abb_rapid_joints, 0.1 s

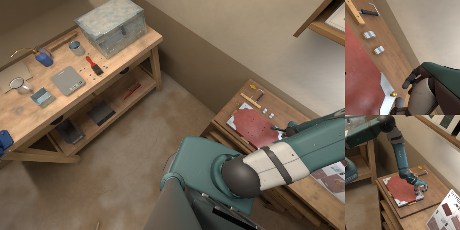R joints 41 57 113 -31 -27, 460 -352 78, -8 -30 -95, 94 -34 2, 13, tips 18 27 106, 17 67 108, 7 43 74. Torso joints 821. Camera -9 196 907, 33 15 -93, 41 -91 0
MoveAbsJ [41.1,56.6,112.9,-31.2,-27.4], vmax, fine, tool0;
g_MoveTo 13.3;
Set_thumb [17.7,26.9,106.1];
Set_index [17.4,66.8,107.8];
Set_middle [6.7,43.4,73.6];
Set_torso [821.3];

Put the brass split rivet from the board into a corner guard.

MoveAbsJ [41.6,56.1,112.6,-29.1,-22.2], vmax, fine, tool0;
g_MoveTo 13.6;
Set_thumb [17.9,26.2,106.9];
Set_index [18.0,67.4,107.5];
Set_middle [6.7,43.4,73.8];
